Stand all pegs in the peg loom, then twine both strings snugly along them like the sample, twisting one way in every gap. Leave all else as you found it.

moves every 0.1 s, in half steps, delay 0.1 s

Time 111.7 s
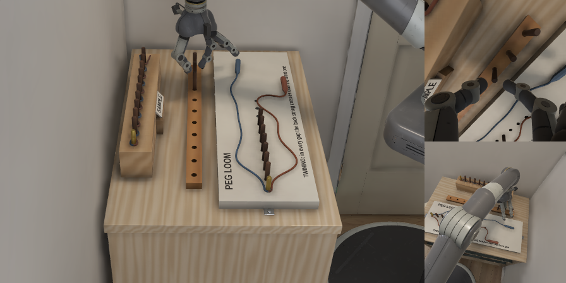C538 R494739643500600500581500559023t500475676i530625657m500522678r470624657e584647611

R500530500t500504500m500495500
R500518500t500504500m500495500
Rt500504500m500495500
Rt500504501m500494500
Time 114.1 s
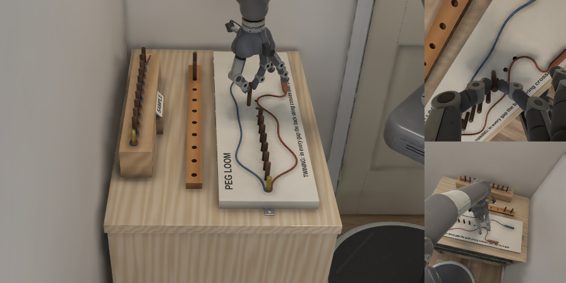C538 R534734612503600503581496558006t500483675i530599675m500512678r470599675e616615593

R517520486
R505514497
R501504498
hold
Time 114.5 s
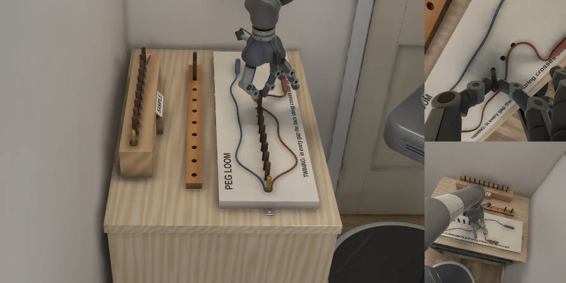C538 R539737608504600503581495558006t500483675i530599675m500512678r470599675e618614592

hold
R499508502
R500512503499500502500
R500512503
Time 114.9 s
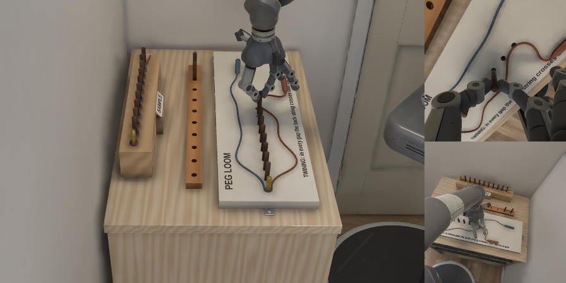C538 R539739608504600503581496558006t500483675i530599675m500512678r470599675e617614592

R502510501
R500512500
R500512500
hold
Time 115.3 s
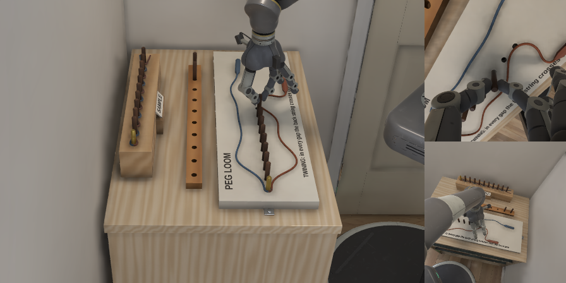C538 R539741609503600503581496558006t500483675i530599675m500512678r470599675e617615593

hold
hold
R500512500t500521490i500500499m500469483r500501499
R500524500t500524488m500464479
R500528500i500499500r500500499
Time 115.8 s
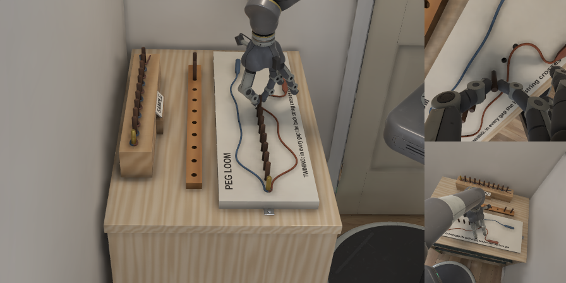C538 R539742609503600503581496558005t500483675i530599675m500512677r470599675e616615593

R500526500i500496502m500463479r500498501
R501518498i500496502r500497501
Rr500496502
hold
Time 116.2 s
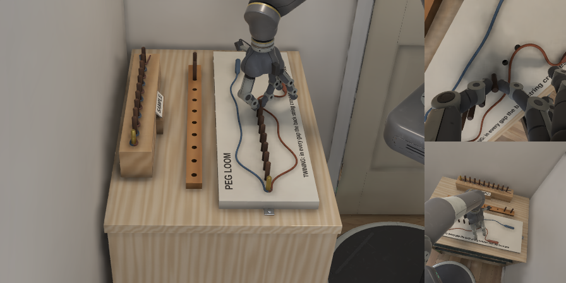C538 R539745609503600503581496558005t500484674i530596676m500512677r470597675e614616593

hold
Rt500513495i500501499m500475488r500500499
Rt500498504i500509495m500492499r500509495
Rt500463511i500519490m500530508r500517491
Rt500437505i500521487m500558506r500523486
Rt500439501i500516489m500563503r500519487
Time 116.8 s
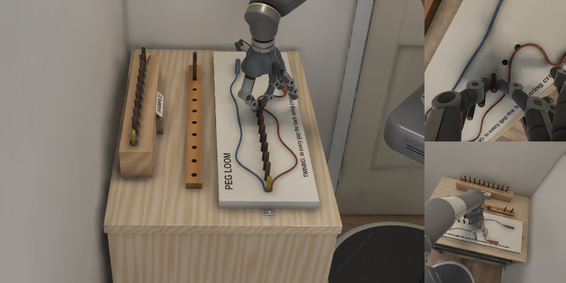C538 R539747609503600503581496558031t500469682i530608670m500523683r470607670e613616593

Rt500454494i500508493m500553494r500514489
Rt500474493i500507494m500532493
Rt500485494
R500500503t500490495m500507497
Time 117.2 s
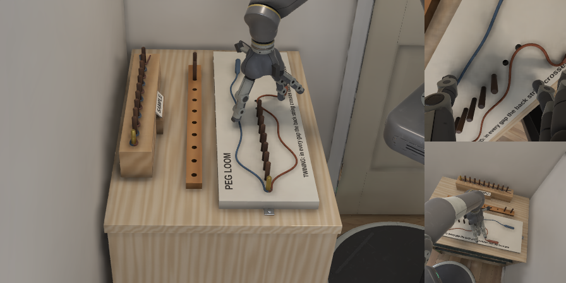C538 R539747608503600503581496558144t500416680i530615665m500584681r470623658e613616593

R500488503t500503498i500509492m500493499r500501499
R500470500t500509499m500489499
R500450500t500511499m500490499
R501440498t500510499m500490499
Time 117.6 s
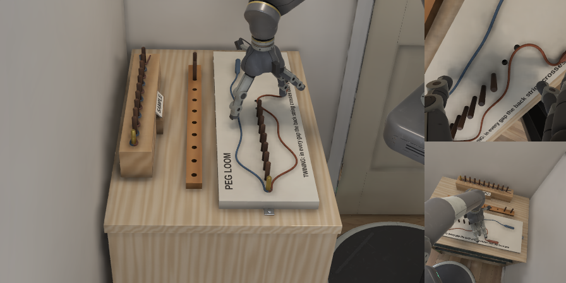C538 R539742609503600503581496558140t500417677i530620661m500580679r470624657e617615592

R502444504500494500500t500508500m500489500
R505458510500482500500t500507500m500488500
R508476518498468499500t500506500m500488500
R511492528498452499500t500506500m500488500
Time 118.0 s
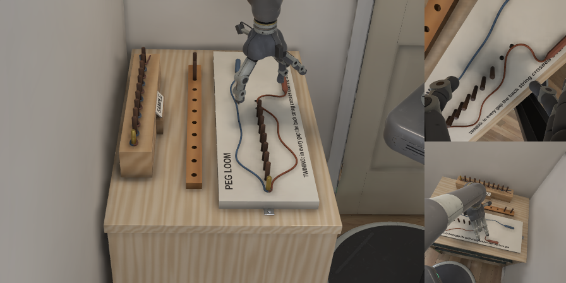C538 R540731610502600503575496566118t500426676i530620661m500568678r470625657e622612592

R513502534500442500500t500507500m500488500
R516504537500436500500t500508499m500488500
R516504540499432502500t500509499m500488500
R516504540497432500500t500509500m500488495
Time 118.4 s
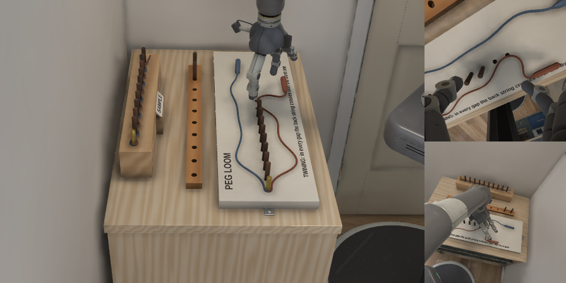C538 R543731618501600503538497592097t500434676i530620661m500554678r470625657e625611596

R516502540498432499500t500509500m500488490
R516502540500432500500t500509500m500487483
R516504540500434500500t500510500m500488487
R516504540500434500500t500510500m500489492
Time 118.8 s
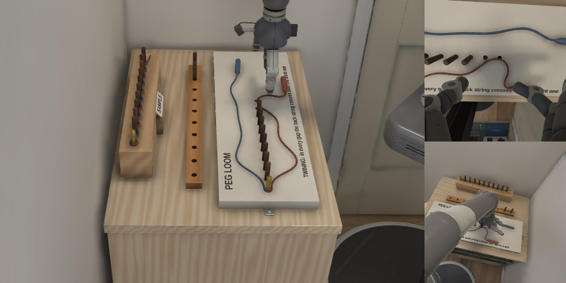C538 R546732625500600502493498600073t500442676i530620661m500539668r470625657e626611598

R516502540498432499500t500512493m500490497
R517502538498432499500t500512488m500494499
R516504540500432500500t500512484m500496499
R516504540500432500500t500512487m500498500
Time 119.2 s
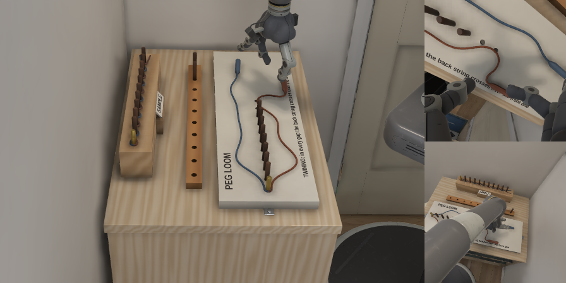C538 R550733635499600501439499580045t500458668i530620661m500526660r470625657e628611603

R516502540498432499500t500509492
R514502539498432499500t500507497e507504529
R514504539500434500500t500505500
R516504540501436498500t500494504i500504496m500499500
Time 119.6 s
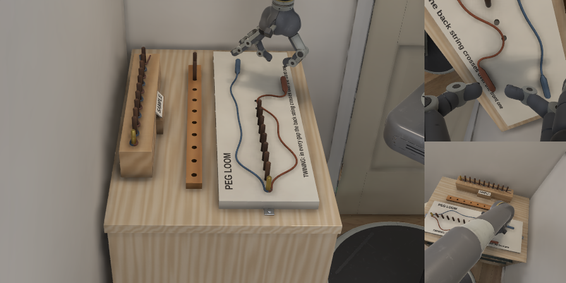C538 R553733643499600500410499544033t500468657i530620661m500525660r470625657e630612608

R514502533501442498500t500503501i500503497m500501500
R509502523498456499500m500501500
R507502514498474499500i500503497m500501500
Ri500503497
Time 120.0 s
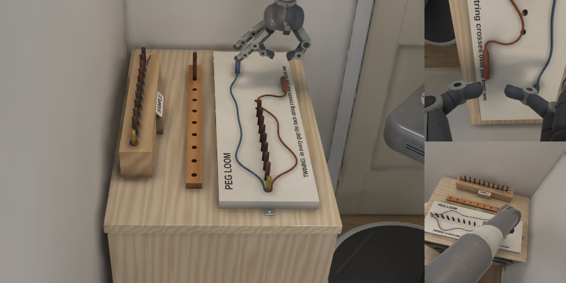C538 R556734650500600500400500501032t500470659i530619662m500525660r470625657e631613613

Rt500502499i500503497
Ri500506494
hold
R503508497
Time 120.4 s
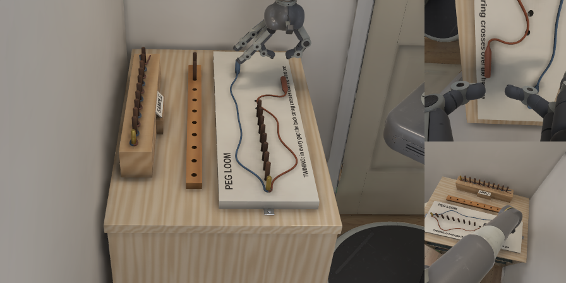C538 R556734650500600500400500499030t500473658i530618663m500525660r470625657e631613613

R508526488
R513540482
R514546480
R514544480502502501500
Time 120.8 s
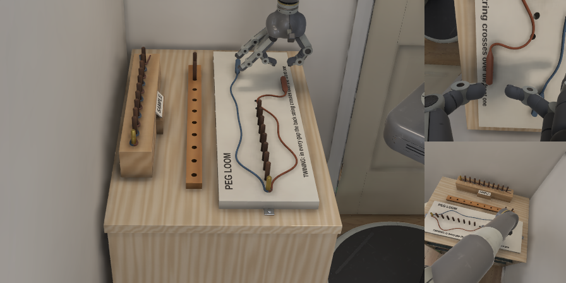C538 R558742647500600500400500499029t500473658i530619662m500525660r470625657e629614613

R511542481
R510530485
R505514494
hold
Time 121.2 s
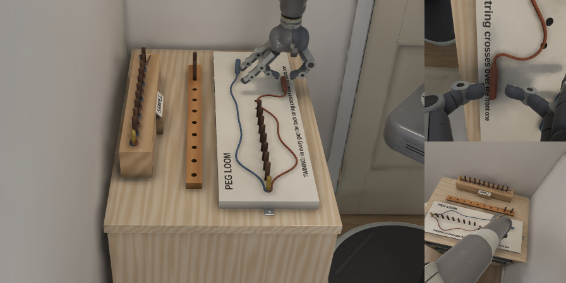C538 R560748644500600500400500500029t500473658i530619662m500525660r470625657e628614614

hold
R500520500t500504500m500495500
R500540500
R500542500t500504500m500495500
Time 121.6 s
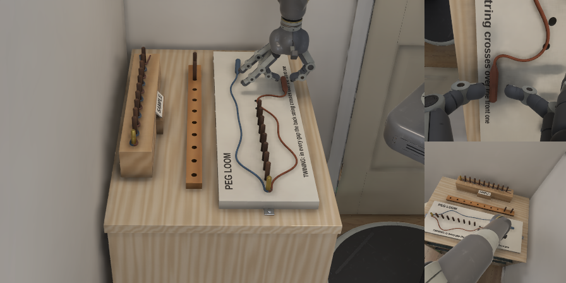C538 R560751644500600500400500500026t500474658i530619662m500524660r470625657e627615614

R500530500500498500500t500504500m500495500
R501518498m500495500
R500510500500500500500t500503500m500495500
R500506500t500503500m500495500
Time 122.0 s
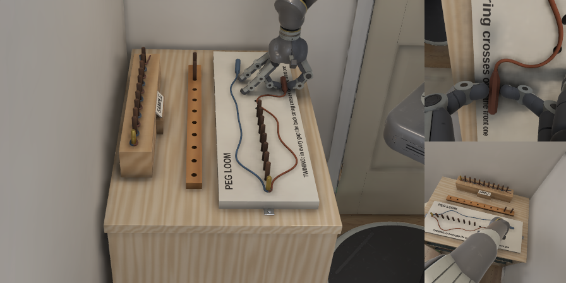C538 R560757644500600500400500499016t500478658i530619662m500518660r470625657e624617617

Rt500504500m500495500
Rt500499500m500499500
Rt500500499i500502498m500497498r500495504
Ri500499500r500493506
Rt500502500i500498502m500496499r500493506
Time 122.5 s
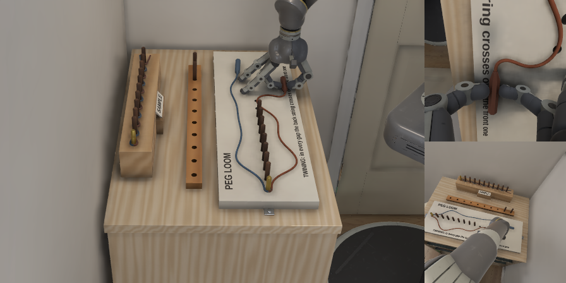C538 R560757644499600500400499499013t500479657i530619662m500515659r470621660e624617617

R502502501i500498502m500497499r500492506
R502494501i500497502r500492506
R501482498
R502468489t500502499r500492505
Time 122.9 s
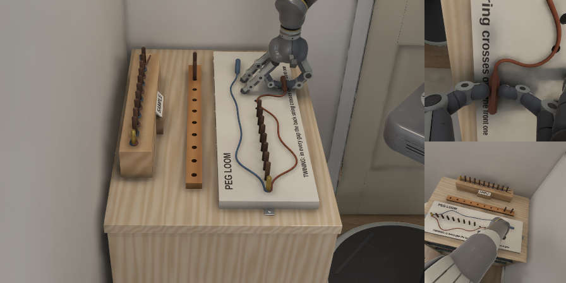C538 R560756644499600500400499499012t500479658i530616664m500515660r470615665e624617617

R500458484i500496503r500494504
R498452490i500494504
R496456499500498500500
R497474503
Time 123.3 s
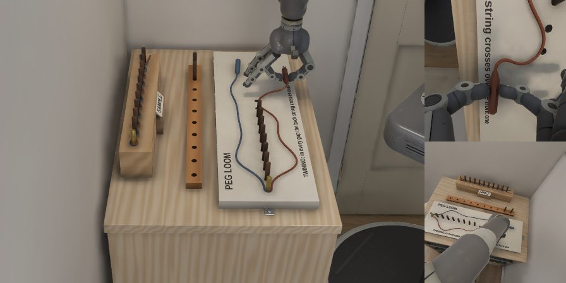C538 R560746642500600500400500499012t500479658i530610668m500515660r470608669e629613612

Ri500497501
hold
R500500500
R500500503
R493502518500502500500i500501500r500501499
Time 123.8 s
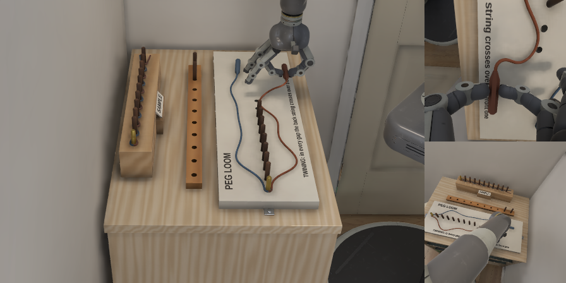C538 R560745642500600500400500499012t500479658i530607669m500515660r470608670e630613611

R484506537i500502499
R477510554500504500500i500502499m500498499r500502499
R474512564500504500500i500502499r500502499
R473512569500504500500i500502499r500502499
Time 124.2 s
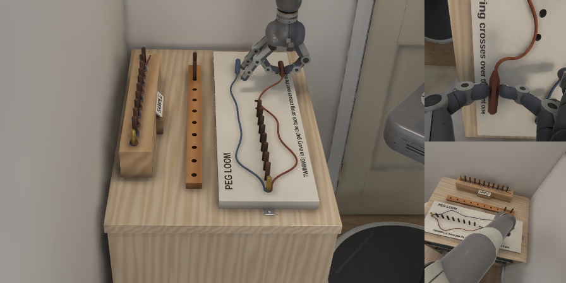C538 R557746650500600500400500500012t500479658i530609668m500515660r470609669e627616616

R473512569500504500500i500502499r500502499
R474514564500504500500
R478518560502504501500
R487524549
